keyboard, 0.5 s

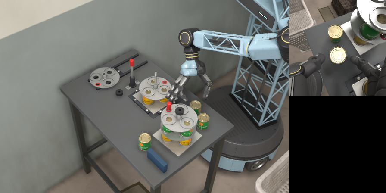R 234 1228 1178, 11 83 -55, -98 0 -20, 65, tips 0 -45 175, 30 123 158, 0 43 178, -30 124 157. Base. Camera 1324, 0 72 69, 100 0 0

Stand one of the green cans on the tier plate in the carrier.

> d3 f32 s13 q1 l1 thumb 0 -1 0
